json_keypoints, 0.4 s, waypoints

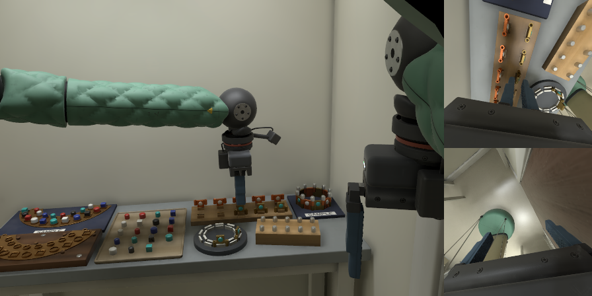R 354 -412 1018, 0 0 -100, 0 -100 0, 110. L 797 -129 876, 0 0 -100, -96 -29 0, 16. Base. Camera -13 -324 1256, 92 26 -30, 26 -96 -6
{"right": {"points": [354.0, -412.5, 1137.9, 353.8, -347.3, 1018.0, 353.8, -477.3, 1017.8]}, "left": {"points": [796.2, -129.6, 996.3, 779.6, -134.7, 876.3, 813.6, -124.2, 876.4]}, "base": [0.0, 0.0, 0.000]}

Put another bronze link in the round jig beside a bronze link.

{"right": {"points": [354.1, -412.5, 1137.7, 354.0, -347.4, 1017.8, 354.0, -477.4, 1017.7]}, "left": {"points": [796.3, -130.8, 976.7, 779.7, -135.9, 856.6, 813.6, -125.1, 856.7]}, "base": [0.1, 0.0, 0.000]}
